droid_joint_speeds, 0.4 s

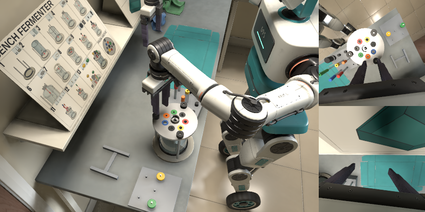R joints 103 37 -97 76 -80 94 -118, 550 -240 232, 0 0 -100, -39 -92 0, 128. L joints 104 37 -96 88 -78 93 11, 505 189 233, -1 0 -100, 64 77 0, 40. Torso joints 386. Base. Camera 501 791 973, 1 -63 -77, -100 -2 0

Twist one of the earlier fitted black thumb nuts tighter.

[0.00, 0.00, 0.00, 0.00, 0.00, 0.00, 0.00, 0.00, -0.03, -0.02, -0.04, -0.13, -0.03, -0.05, 0.69, 0.69, 0.000, 0.000, 0.000, 0.000]
